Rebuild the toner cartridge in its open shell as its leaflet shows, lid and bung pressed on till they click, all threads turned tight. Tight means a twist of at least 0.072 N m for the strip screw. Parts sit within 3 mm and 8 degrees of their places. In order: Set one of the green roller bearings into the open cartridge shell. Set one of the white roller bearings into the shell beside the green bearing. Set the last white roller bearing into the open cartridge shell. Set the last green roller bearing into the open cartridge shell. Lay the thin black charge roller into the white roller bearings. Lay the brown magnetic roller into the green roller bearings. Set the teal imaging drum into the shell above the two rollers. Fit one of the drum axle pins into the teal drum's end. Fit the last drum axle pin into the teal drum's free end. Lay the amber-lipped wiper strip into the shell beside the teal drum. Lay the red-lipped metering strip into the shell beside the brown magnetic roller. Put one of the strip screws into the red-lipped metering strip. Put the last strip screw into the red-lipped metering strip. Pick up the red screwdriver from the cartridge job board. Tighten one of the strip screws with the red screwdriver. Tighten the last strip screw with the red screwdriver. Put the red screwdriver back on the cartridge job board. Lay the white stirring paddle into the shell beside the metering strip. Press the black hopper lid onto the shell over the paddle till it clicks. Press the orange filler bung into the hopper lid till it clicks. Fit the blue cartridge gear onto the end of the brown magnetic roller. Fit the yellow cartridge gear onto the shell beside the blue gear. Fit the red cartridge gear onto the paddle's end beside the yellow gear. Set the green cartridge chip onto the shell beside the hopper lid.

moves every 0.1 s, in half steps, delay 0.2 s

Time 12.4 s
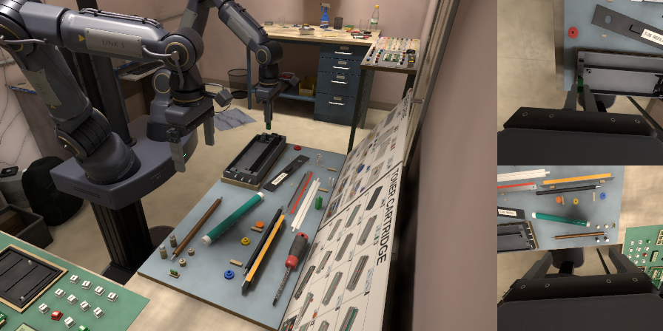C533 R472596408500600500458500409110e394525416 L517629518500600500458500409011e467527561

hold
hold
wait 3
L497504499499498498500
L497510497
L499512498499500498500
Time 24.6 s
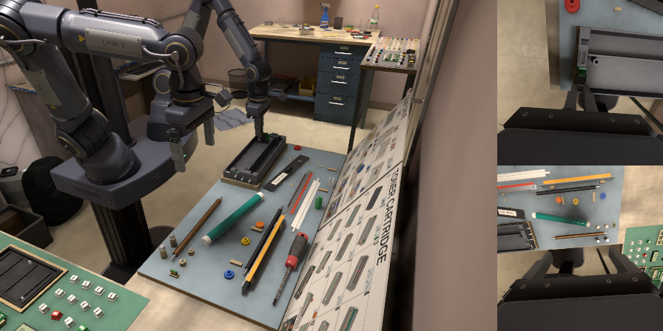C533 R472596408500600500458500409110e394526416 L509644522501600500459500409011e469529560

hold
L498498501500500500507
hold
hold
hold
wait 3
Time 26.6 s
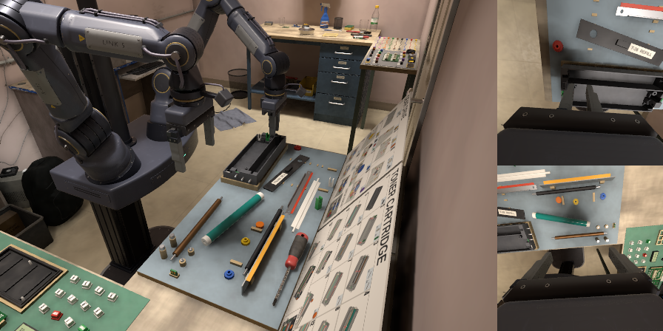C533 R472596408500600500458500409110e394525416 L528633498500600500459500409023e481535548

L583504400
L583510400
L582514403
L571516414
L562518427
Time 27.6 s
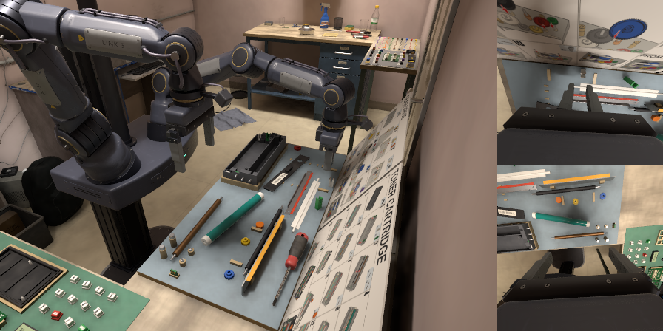C533 R472596408500600500458500409110e394525416 L561640457500600500460500409023e500577506

L499506503
L499502503
L499500503
hold
hold
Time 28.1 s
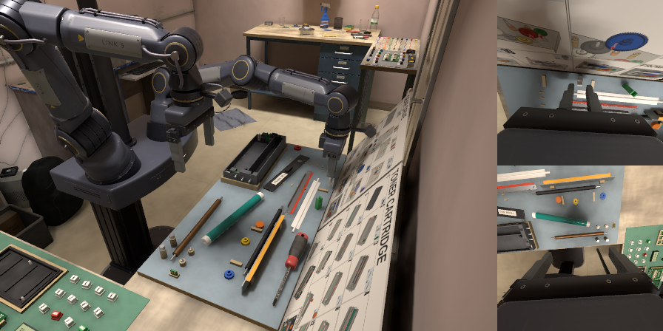C533 R471596408500600500458500409110e394525416 L562643456500600500460500408023e500580505

hold
hold
hold
L497498503
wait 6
L497506503500502500500
L497514503500504500500
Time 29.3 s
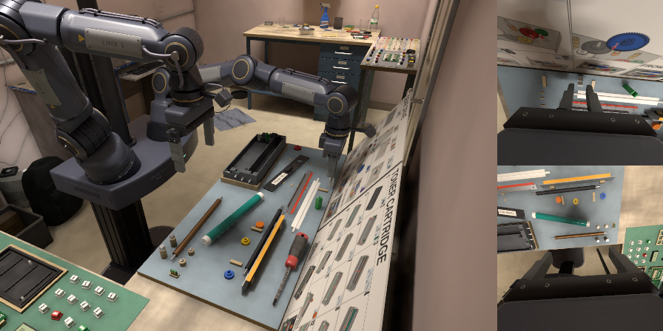C533 R472596408500600500458500409110e394525416 L562643456500600500460500408023e500580505

L495520502500504500500
L495522502
L496516502
L499510503
L498504501
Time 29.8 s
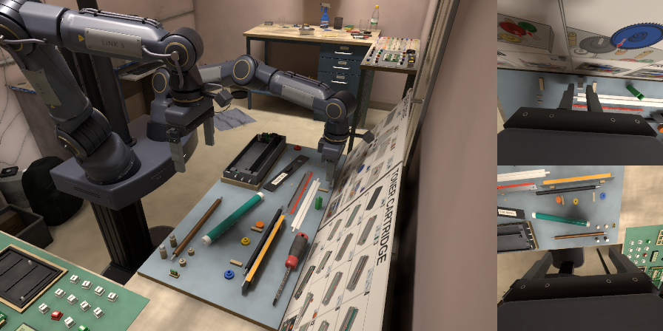C533 R472596408500600500458500409110e394525416 L561648456500600500458500409023e501580506

hold
hold
L499498503500502500496
hold
hold
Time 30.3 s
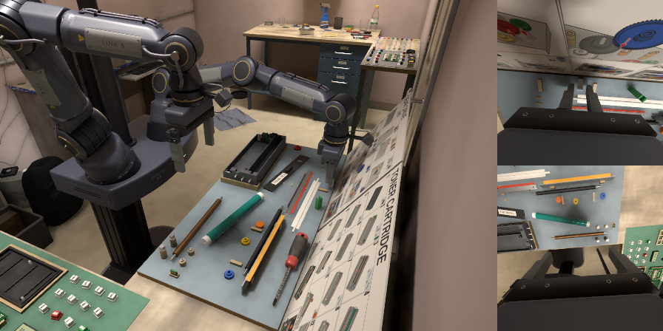C533 R472596408500600500458500409110e394525416 L562648456500600500458500409023e501581506

L496498502
L496498502500500500496
hold
L497498503497500499496
hold
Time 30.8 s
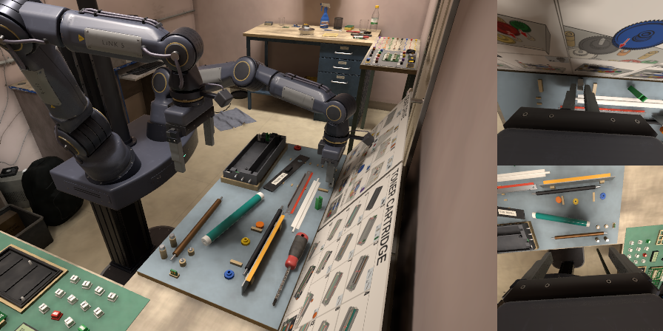C533 R472596408500600500458500409110e394525416 L562648456500600500458500409015e501581506

L497498503500500500497
L498498501
hold
hold
hold
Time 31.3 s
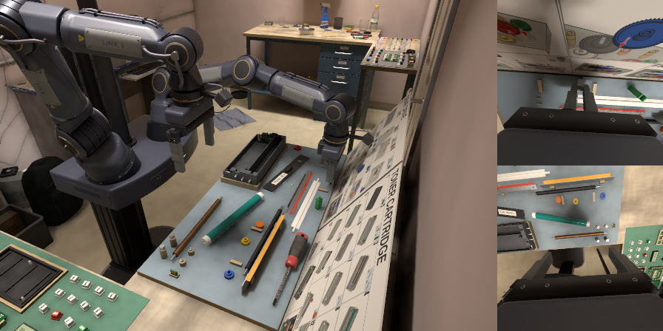C533 R472596408500600500458500409110e394525416 L562648456500600500457500410011e501580506

L497494503
L495486502
L482472504
L463460505
L434452509
L411452511e472402550
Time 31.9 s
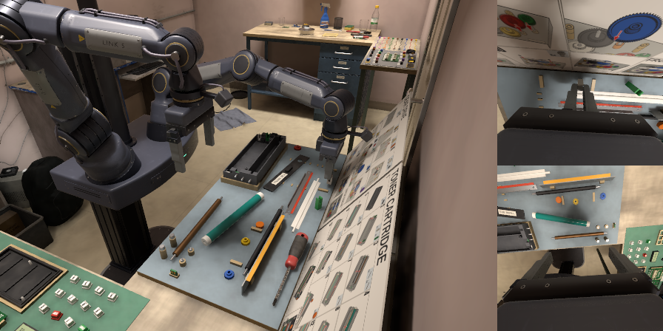C533 R472596408500600500458500409110e394525416 L558643457500600500457500409011e500572509

L393454514
L377458515
L365464516
L361470517501498502500
L361476517
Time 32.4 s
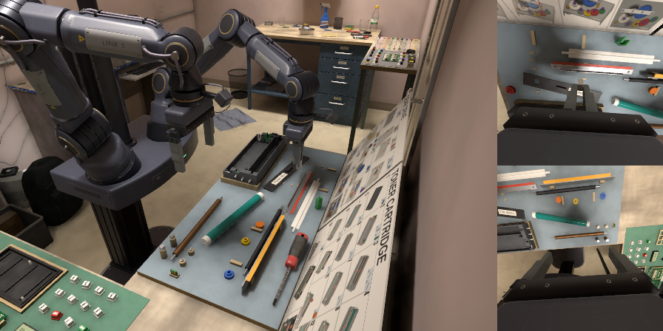C533 R471596408500600500458500409110e394526416 L529632460501600499457500409011e488546522

L365482516
L369492516
L377498515
L400506511e473478512
L427514508
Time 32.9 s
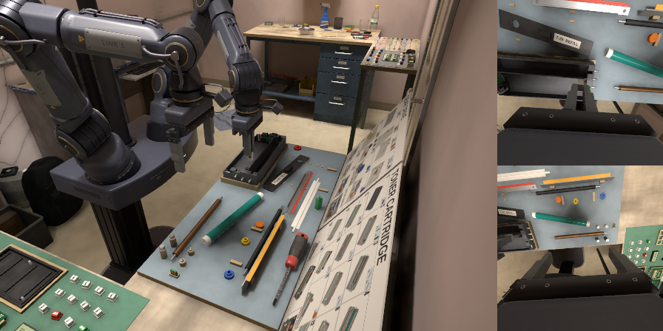C533 R471596408500600500458500409110e394526416 L494628465501600500458500409011e473531530

L457518506
L477518503
L492514501
L497510503
hold
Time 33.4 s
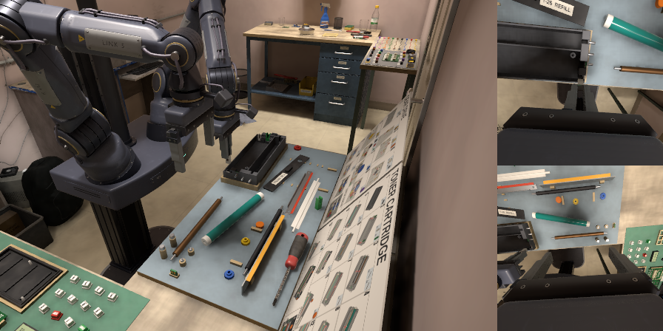C533 R472596408500600500458500409110e394525416 L483633466500600500458500409011e471529530

hold
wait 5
L500500500
hold
hold
hold
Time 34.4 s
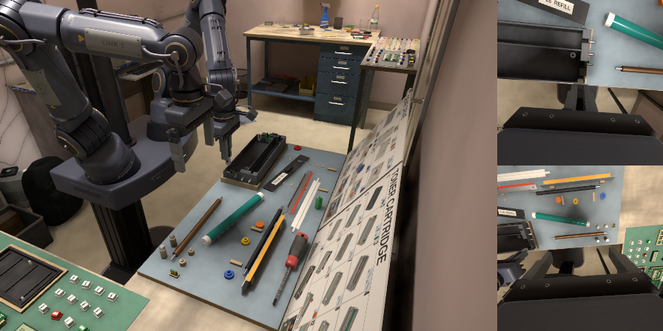C533 R472596408500600500458500409110e394525416 L483633466500600500458500409011e471530529

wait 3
L498506501499500498500
L500512500499498498500
L500516500
L501516502
L501514502
L501512502
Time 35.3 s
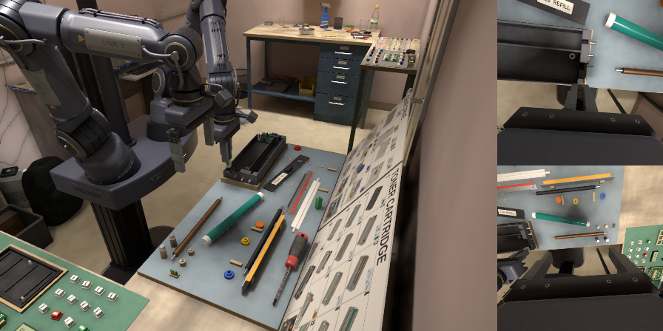C533 R472596408500600500458500409110e394525416 L483636466501600500459500409011e472531527

L500512500
L498510501
L498506501
L498502501
hold
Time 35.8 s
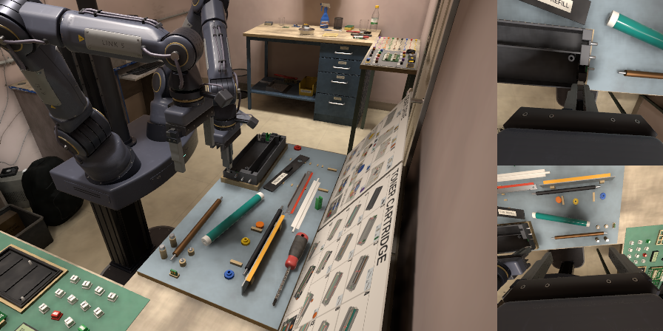C533 R472596408500600500458500409110e394525416 L483640466501600500459500409011e473532526

hold
L499504503
L499510503
L499514503
L498516501
L498512501
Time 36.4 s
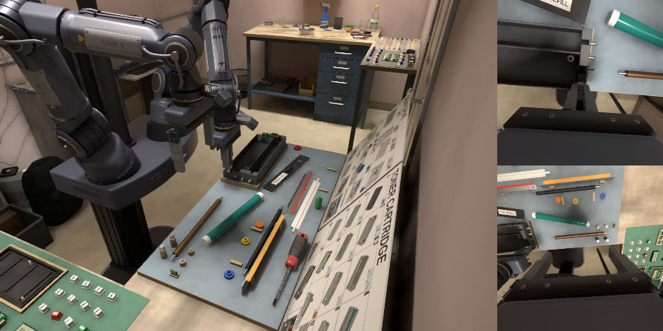C533 R471596408500600500458500409110e394525416 L483642465501600500459500409011e473532525

L499508503
hold
hold
hold
L498498501500500500507
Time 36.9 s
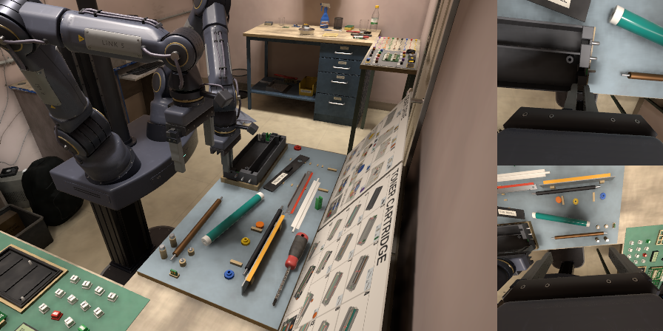C533 R472596408500600500458500409110e394525416 L483644465501600500459500409011e474533524

hold
hold
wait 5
R511506506499498498460 L499494503
R529514511499494498460 L499486503
R559526520501484497460 L502470505
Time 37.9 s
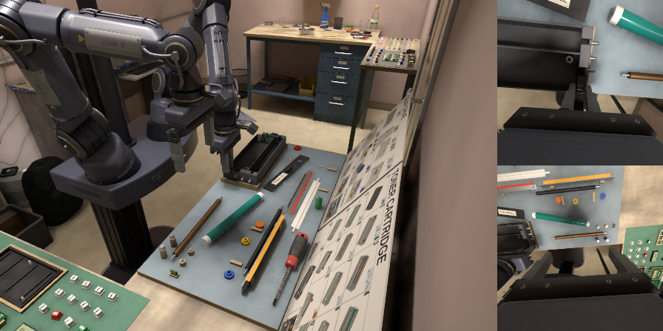C533 R472596408500600500458500409110e395526416 L483644465501600500459500409018e474533524

R586534528503476497460 L510456513
R607540534502470495460 L531446536
R619542537501464493460 L552442563
R624542537500460491466 L569450583
R621540536502460490500 L578464592
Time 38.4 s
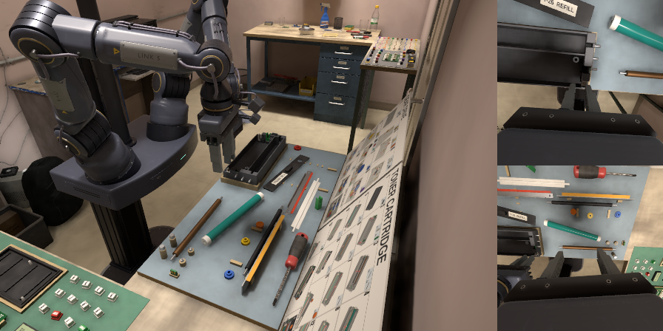C533 R493605414503600502477503403050e417534412 L488634470501600500459500409018e471529535

R622542538501458488500 L585474598
R621544536501456488500 L585480598
R618550535499454487500 L585484598
R613558533499454487500 L585484598500500500500
R600568528499456487500 L585486598
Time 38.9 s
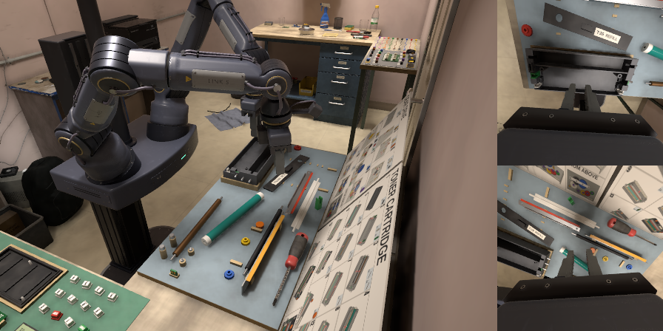C533 R526617423509599506517504402023e445553415 L510625495500600499459500409018e470528552

R585574524499460487500 L585486598
R555566515498470490500 L579486590
R530552509499482492500 L572486584
R512534501500492496500 L559486570
R502522499499498498500 L546486554e522518514
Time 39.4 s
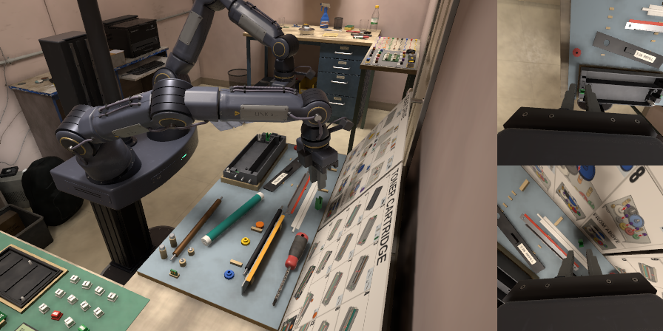C533 R548635430515598509549500413023e461573423 L534622521500600499459499409018e473530559

R499514498 L531490535
R497506499 L518494521
L506496508
hold
R497498499 L497498499
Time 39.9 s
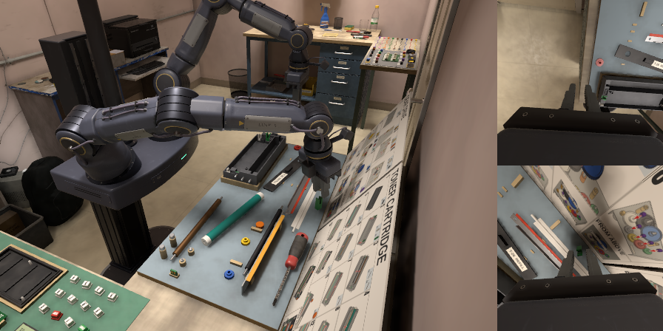C533 R549640430516598509551499414023e461575423 L544620532500600499459499409018e476533561

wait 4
L497498497
R495498498
L497498497
hold
hold
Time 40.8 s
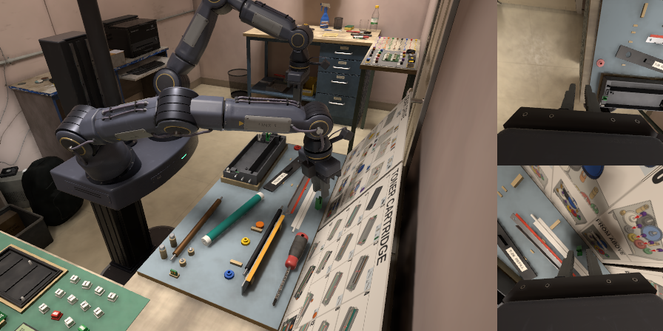C533 R549640430516598509551499414023e461575423 L544620531500600499459499409018e476533561

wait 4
R496506502500496500500
R496514502500492500500
R496520502502492499500
R496524500502494499500
R496520500
